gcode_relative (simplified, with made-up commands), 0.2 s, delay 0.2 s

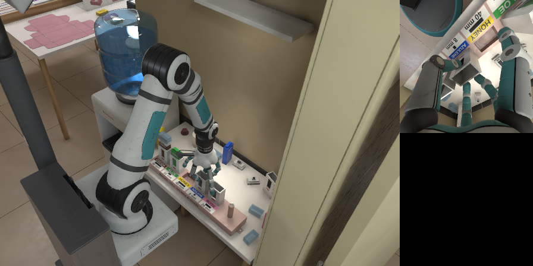R 453 84 121, -1 -1 -100, 100 -8 -1, 40, tips 0 -30 147, 89 -29 145, 15 20 146, -16 24 145, -89 -29 145. Base. Camera -191 -551 1185, 51 53 -68, 74 -68 3

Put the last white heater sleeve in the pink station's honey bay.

G91 G1 X0.3 Y-0.2 Z3.5 A0.0 B0.0 C0.0 S50.7
M100 (thumb) 0.0 1.3 0.0
M100 (index) 6.7 -2.3 -5.4
M100 (middle) 0.3 0.9 0.0
M100 (ring) -0.1 -1.2 0.0
M100 (little) -3.6 -1.1 -3.0
